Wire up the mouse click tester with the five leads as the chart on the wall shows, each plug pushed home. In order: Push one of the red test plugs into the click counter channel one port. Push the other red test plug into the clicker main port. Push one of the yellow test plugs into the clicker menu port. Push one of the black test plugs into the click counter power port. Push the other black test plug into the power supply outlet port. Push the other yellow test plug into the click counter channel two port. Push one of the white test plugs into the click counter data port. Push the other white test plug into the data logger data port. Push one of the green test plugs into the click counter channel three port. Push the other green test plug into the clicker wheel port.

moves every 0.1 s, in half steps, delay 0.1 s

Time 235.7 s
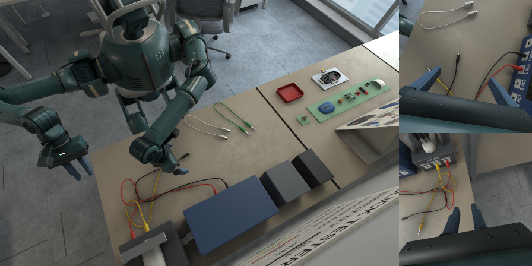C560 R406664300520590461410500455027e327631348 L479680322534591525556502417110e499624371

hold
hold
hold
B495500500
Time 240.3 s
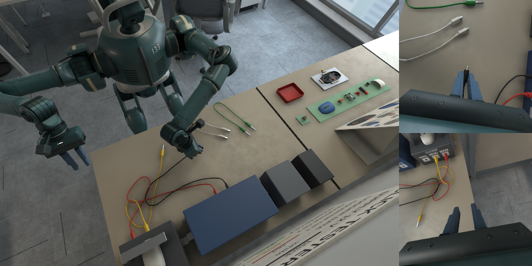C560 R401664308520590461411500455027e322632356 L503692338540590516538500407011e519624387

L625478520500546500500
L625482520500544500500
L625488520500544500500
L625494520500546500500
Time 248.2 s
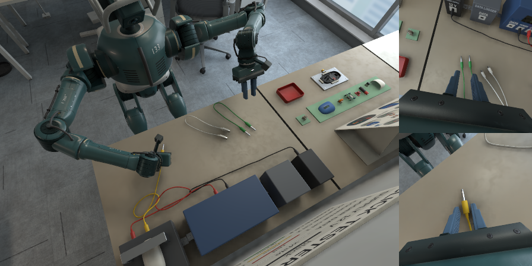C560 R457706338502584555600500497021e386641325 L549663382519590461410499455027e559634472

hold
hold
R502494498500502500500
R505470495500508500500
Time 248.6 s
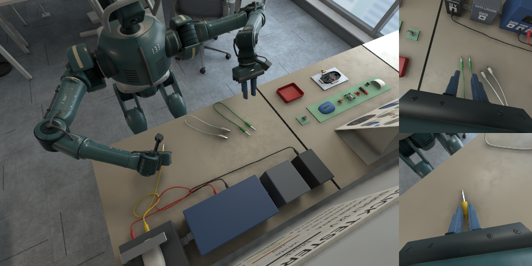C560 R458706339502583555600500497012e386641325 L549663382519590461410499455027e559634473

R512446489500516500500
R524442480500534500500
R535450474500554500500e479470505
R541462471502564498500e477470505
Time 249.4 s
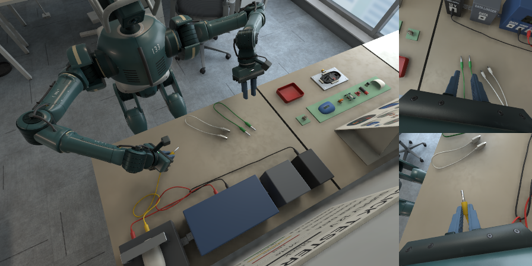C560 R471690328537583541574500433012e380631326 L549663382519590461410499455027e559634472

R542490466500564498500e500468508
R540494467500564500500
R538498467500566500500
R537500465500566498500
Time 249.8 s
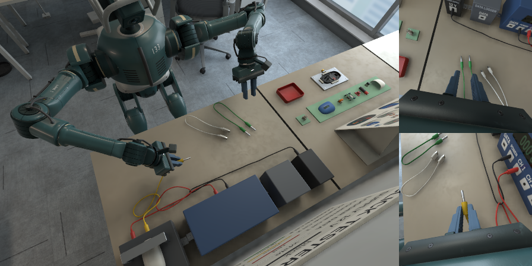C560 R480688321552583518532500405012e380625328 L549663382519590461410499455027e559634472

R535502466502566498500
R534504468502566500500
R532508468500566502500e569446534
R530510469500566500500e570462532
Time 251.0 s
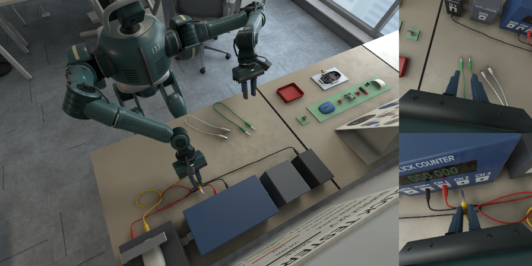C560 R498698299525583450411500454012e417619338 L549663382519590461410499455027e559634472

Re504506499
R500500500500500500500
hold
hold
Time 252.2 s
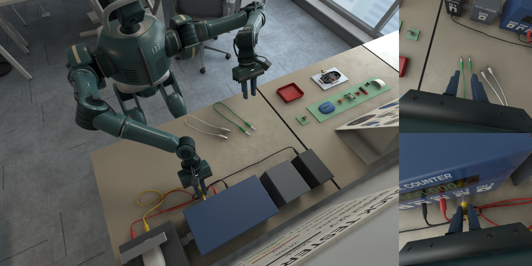C560 R502699292525584451411500455012e419628337 L549663382519590461410499455027e559634473

R512502473
R512500471
R512502473
R508502480
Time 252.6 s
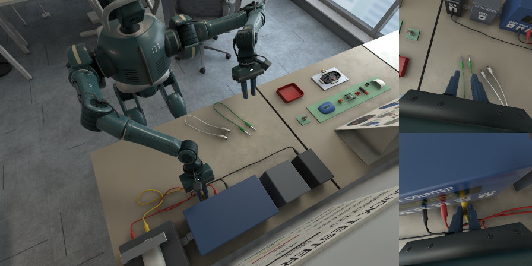C560 R503699289524584451410500456012e421631337 L549663382519590461410499455027e559634473

hold
hold
R501502496
R498502502
R497502503
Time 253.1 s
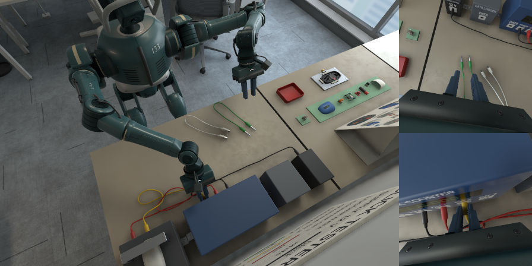C560 R503699288525584451410500456012e421631337 L549663382519590461410499455027e559634473

hold
hold
R497502503500502502515
hold
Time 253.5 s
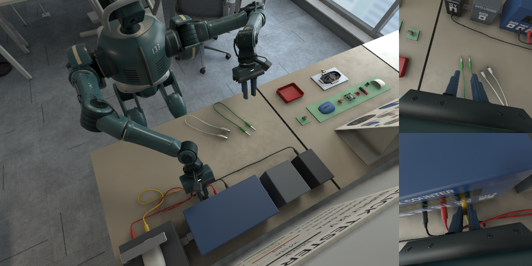C560 R503699288525583450410500456014e421630337 L549663382519590461410499455027e559634473

hold
hold
R499496504
R492474520500498500500
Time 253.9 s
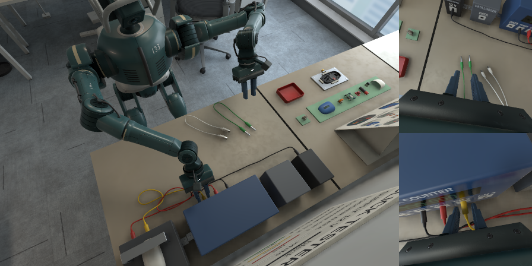C560 R503700289524583450410500456027e421630337 L549663382519590461410499455027e559634473

R482448539500496500500
R467434563500482500500
R453434582500468500500
R443442593500462500500e406430500
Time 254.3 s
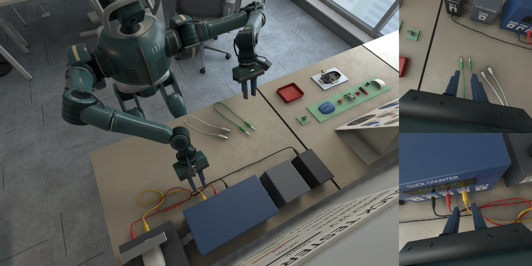C560 R497688299529583452415500448027e413620336 L549663382519590461410499456027e559634473

R440454599500460500500e405442505
R437466604500458502500e405458505
R433474607500458502500e407470506
R431486605500460500500e411482507
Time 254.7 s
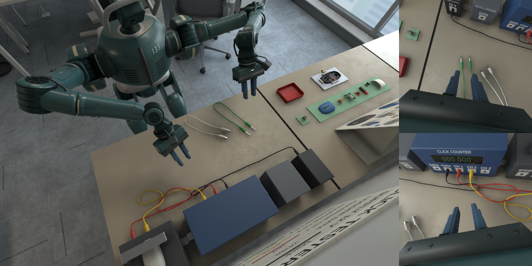C560 R483679321542583463435499424027e392607337 L549663382519590461410499456027e559634472

R434498601500460500500e421492505
R448516579500464502500e443504500
R465528555502472502500e464514496
R484522528502484500500
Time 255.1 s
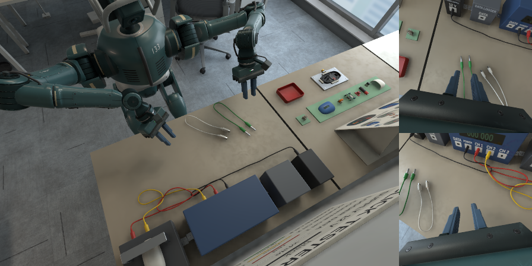C560 R470679341551582476458499409027e375605338 L549663382519590461410499456027e559634473

hold
hold
hold
B500501500
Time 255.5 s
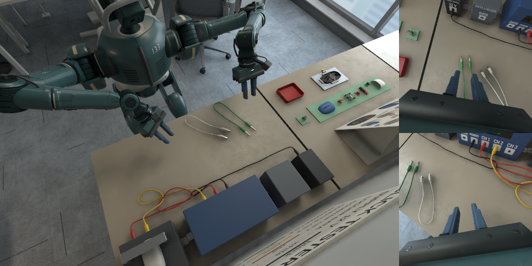C560 R469681343553582478462500408027e373607337 L549663382519590461410499455027e559634473

B500505500
B500511500
B501517500
B501522500
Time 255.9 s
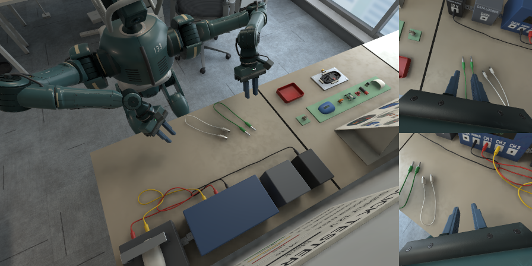C560 R473681345553582479462500408027e377607339 L553663384519590461410499455027e563634474

B501526500
B500530500
B500532500
B501534500
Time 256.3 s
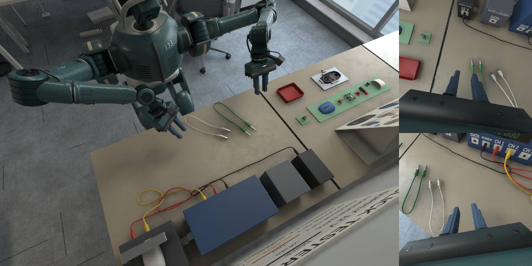C560 R483681349553582479462500408027e385607343 L563663388519590461410499455027e572634478

B501535500
B501535500
B501533500
B501531500
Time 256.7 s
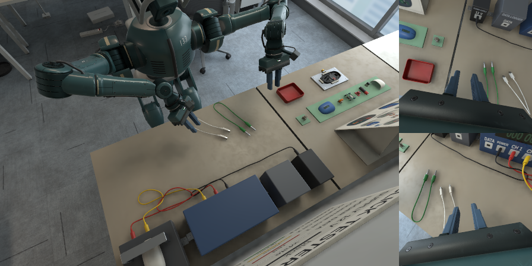C560 R497681356552582478462500408027e399607349 L577663395519590461410499455027e586634485

B500528500
B500524500
R498500500 B500519500
B500514500
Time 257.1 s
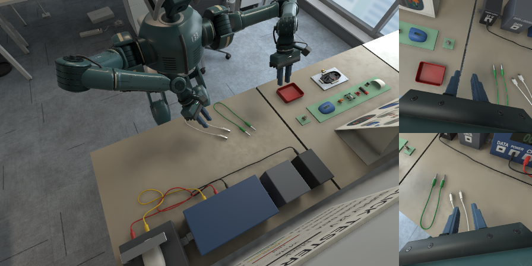C560 R508681361552582478462500408027e411607355 L588663400519590461410499455027e597634490

B500509500
hold
hold
hold
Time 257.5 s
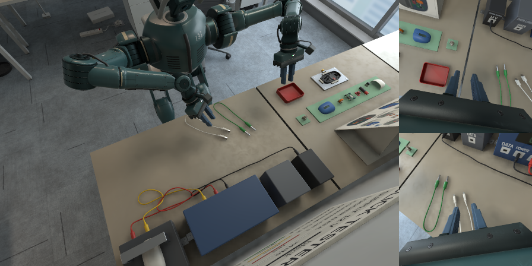C560 R511681363552582478462500408027e415607357 L591663402519590461410499455027e601634492

R515518493509500496490
R531536485521500491500
R536548480528500490500
R535548482530498487500
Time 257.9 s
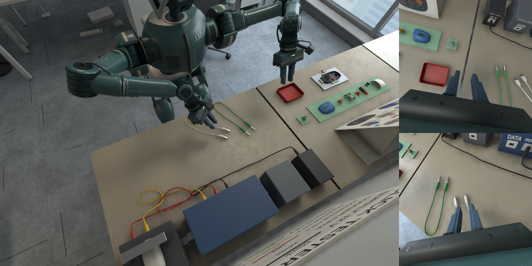C560 R515686360556582487462511408017e416611354 L590663401519590461410499455027e601634492

R531546485530498487500
R526542486530500487500
R518538488528500488500
R512536489526498488500
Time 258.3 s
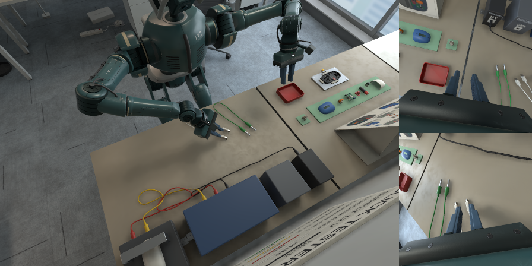C560 R522696357563577506465536414017e417625348 L590663401519590461410499455027e601634492

R509532494519500492500
R505526497509500496500
R502520500503500497500
R500514500
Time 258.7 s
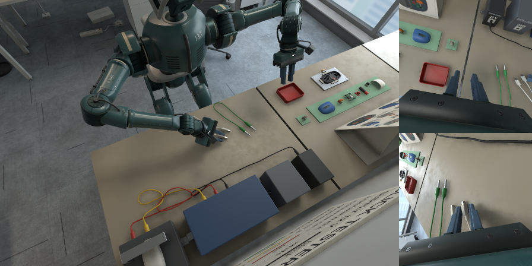C560 R523703356567573516467548418017e416636346 L590663402519590461410499455027e601634492

R500508500
R500508502
R501508506e508492500
R505508511e510490500
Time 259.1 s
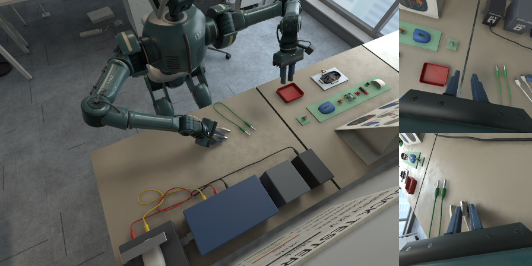C560 R523704356568572515467548419018e415637345 L590663402519590461410499455027e601634492

R505510515e512494499
R505512513e518492500
R505514511489500506500e531468503
R502512508480500511500e541452507
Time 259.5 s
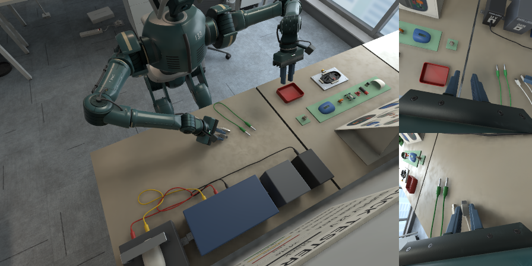C560 R525704359568572515467547418017e418636345 L590663402519590461410499455027e601634492

R502510508e528464506
R501508504497500503500e515488503
R501508504
hold
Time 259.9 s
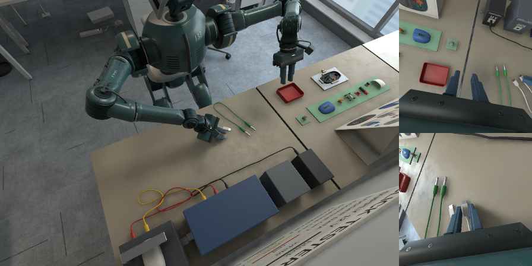C560 R525705360565575508466539415017e423628347 L590663401519590461410499455027e601634492

R501508504500498502497
R501508506497498505500
R501508506489500506496
R502510508481500508500
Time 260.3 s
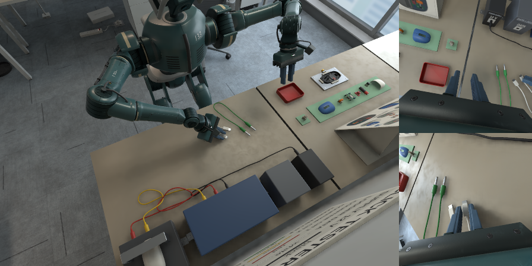C560 R525705360563577505465534413016e425626347 L590663401519590461410499455027e601634492

R502510508474500512500
R501512506470500515500
R501512506469500515496
R501514504474500512509
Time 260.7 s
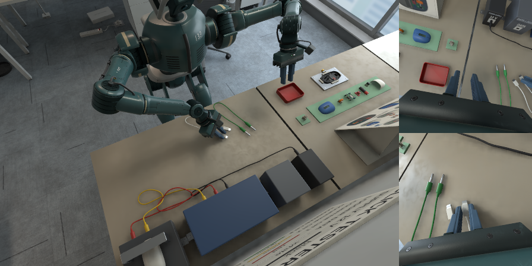C560 R525705360556582486463510408016e432623349 L590663402519590461410499455027e601634492

R501516504482500510500e534494507
R501516504491500506509e526496505
Re511500502
hold
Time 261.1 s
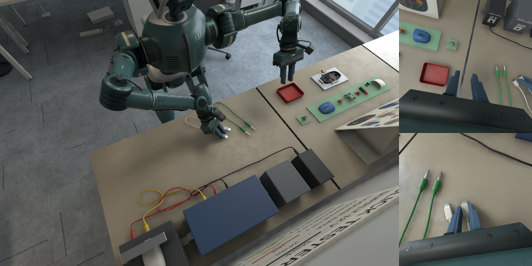C560 R525706361553582479463500407016e436621350 L590663402519590461410499455027e601634492

hold
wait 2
R500510502500500502490
R500504500
R501478494500502500500
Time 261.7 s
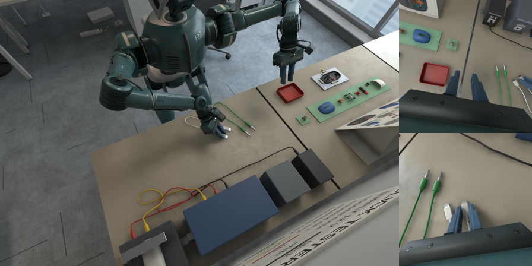C560 R525706361553582479463500407016e436621350 L590663402519590461410499455027e601634492

R500446482500504498500
R505428458500516500500
R511430430500528500500e498458519
R515448409500536500500e509472514
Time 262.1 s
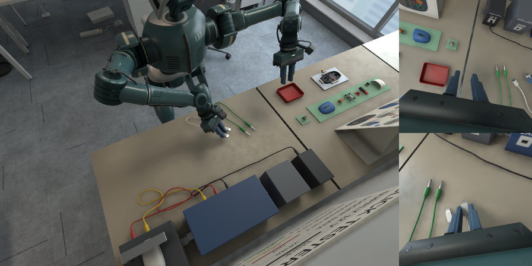C560 R526697356552582476457500410015e433615352 L590663402519590461410499455027e601634492

R516466396500542500500e520492506
R517486390500546500500e533508501
R517502390498548500500e545520498
R518524398498548500500e557532500
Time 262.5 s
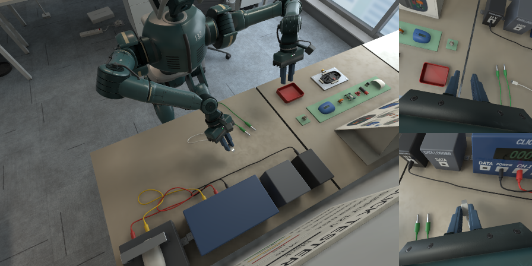C560 R529689333542582462432501427015e437613354 L590663401519590461410499455027e601634492

R519538408500546498500e564540500
R517542431500534498500
R512538454498520500500
R507524478498510500500
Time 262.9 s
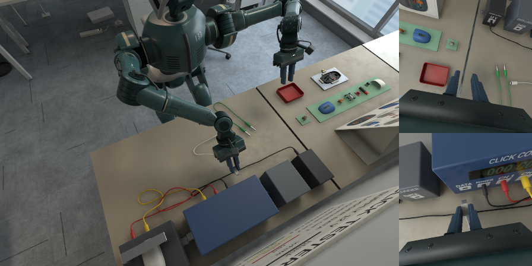C560 R534695314527582450412501453015e450621353 L591663401519590461410499455027e601634492

R503508493
hold
hold
R505502487500498500500
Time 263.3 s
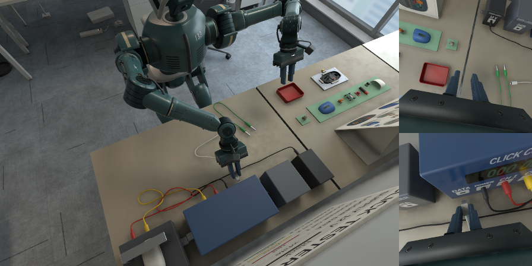C560 R534698311525582449410500456015e453624353 L590663401519590461410499455027e601634492

R510504473500496500500
R511504475
R508500482
R508498482
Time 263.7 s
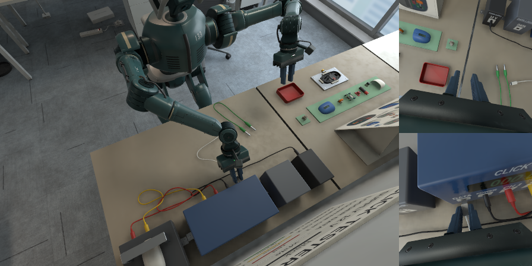C560 R536699306526582449411500455015e454627353 L590663401519590461410499455027e601634492

R509502477
R510502479
R508502482
R507502486
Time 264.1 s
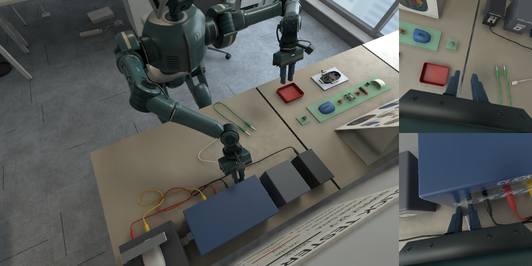C560 R537699304525583450411500455015e456629353 L590663402519590461410499455027e601634492

R505502487
R503502495
R498502502
R497502505
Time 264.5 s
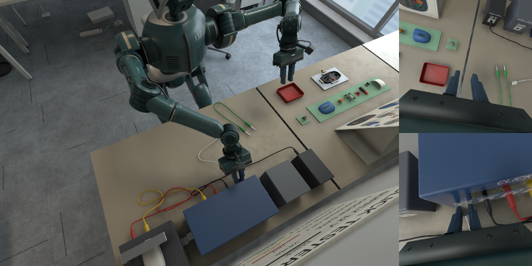C560 R537699304525582449411500455015e456629353 L590663402519590461410499455027e601634492

hold
hold
R499502504502500500512
hold
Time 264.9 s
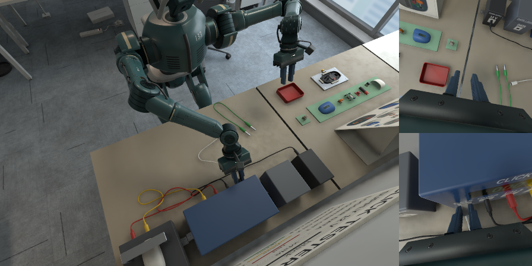C560 R537699304526582449411500455015e455628353 L591663401519590461410499455027e601634492

hold
hold
R498496502
R491476516
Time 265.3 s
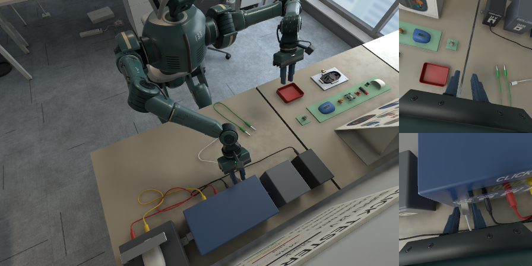C560 R537699305526582449411501455027e454628353 L590663401519590461410499455027e601634492

R483456534498496502500
R479448546498474502500
R479452552500450500500
R477460552500440500500e416474490
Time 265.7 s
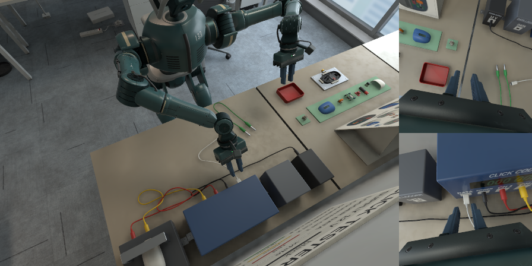C560 R533689314535582455421500439027e443619352 L591663402519590461410499456027e601634492

R477468554500438500500e420486491
R476474557500436502500
R474476557500436502500
R474480559500438500500
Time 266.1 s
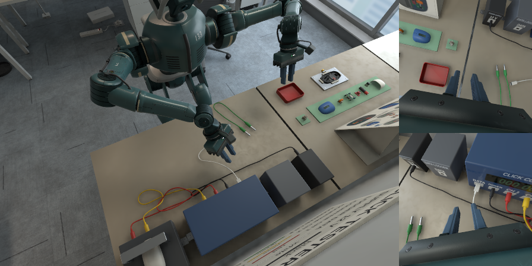C560 R528683325550582473453499412027e430617350 L590663401519590461410499456027e601634492

R474482559502438500500
R472484559502436502500
R471488562500436502500
R471492564500438500500
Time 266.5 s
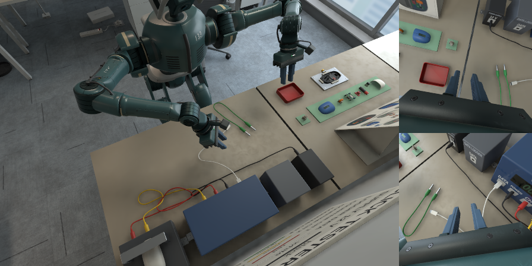C560 R521678340557582502504500400027e415625348 L590663401519590461410499456027e601634492

R469494562500438500500
R469498562500436502500
R470500560500436502500
R471508555500440502500e503520495
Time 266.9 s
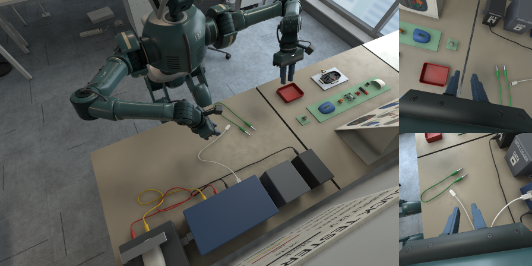C560 R514677354549583528550499413027e412631347 L590663401519590461410499455027e601634492

R474514549500442502500e511514495
R481518535502452500500
R490520521502464500500
R494516510500480502500
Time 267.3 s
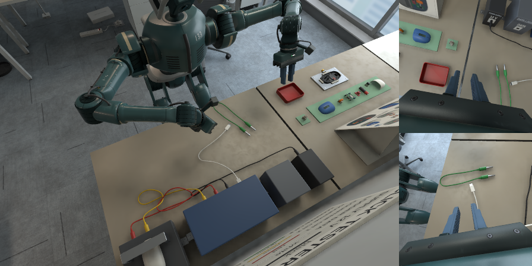C560 R510681362536582544578500437027e415635346 L590663401519590461410499455027e601634492

hold
R500500500500500500500
hold
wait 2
B503503500
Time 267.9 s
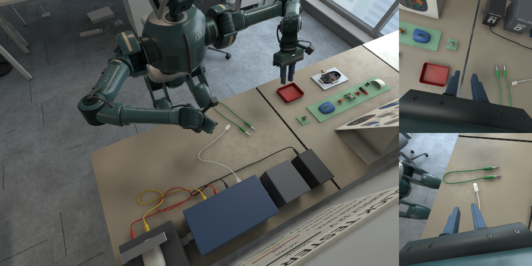C560 R509681362534583545579500439027e415635346 L590663401519590461410499455027e601634492

B511509500
B520516500
B523518500
B518514500
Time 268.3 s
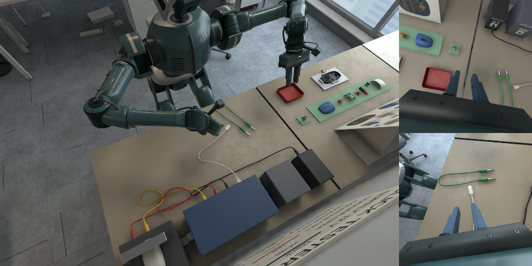C560 R516681359535583545579500439027e421635343 L597663398519590461410499455027e606634490

B508506500
hold
hold
hold
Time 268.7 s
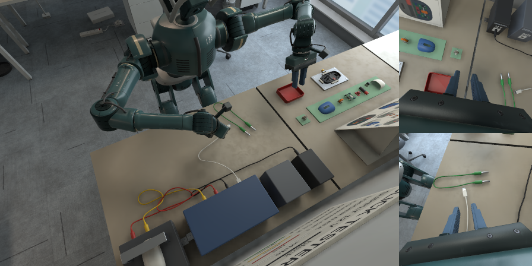C560 R520681357534583545579500439027e426635341 L601663396519590461410499456027e612634487

hold
hold
R508518510
R517538521
R523554528
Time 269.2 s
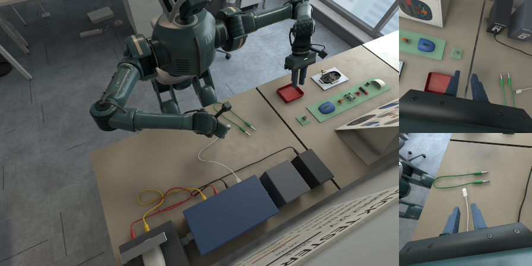C560 R521683358535582545579500439027e426636341 L601663397519590461410499455027e611634487

R523560532
R526562533500498500500
R526560533
R523556530
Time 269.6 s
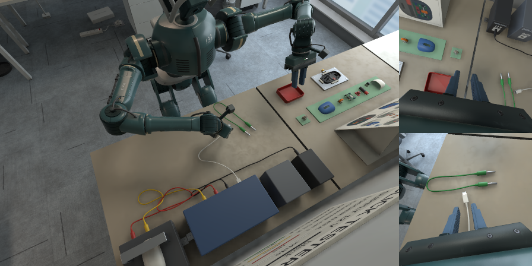C560 R527697366534583545580500440027e434643340 L601663397519590461410499455027e611634487

R520546526
R515536519e518510500
R511524512e516504500
R505512505
